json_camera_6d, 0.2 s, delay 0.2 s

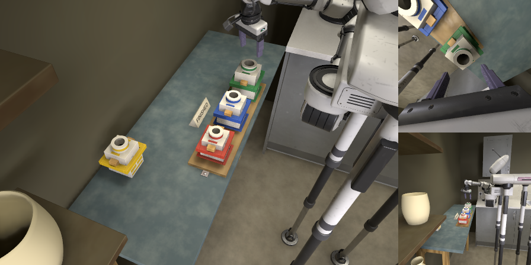R 187 -304 1099, 16 56 81, -60 -60 53, 74. Base. Camera 830, 0 -67 -74
{"arm": {"position": [0.187, -0.304, 1.099], "rotation": [-0.783, 0.571, -0.247, -0.602, -0.596, 0.532], "gripper": 0.074}, "base": [0.000, 0.000, 0.000]}

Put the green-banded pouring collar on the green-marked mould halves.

{"arm": {"position": [0.187, -0.321, 1.080], "rotation": [-0.781, 0.576, -0.242, -0.602, -0.592, 0.536], "gripper": 0.074}, "base": [0.000, 0.000, 0.000]}
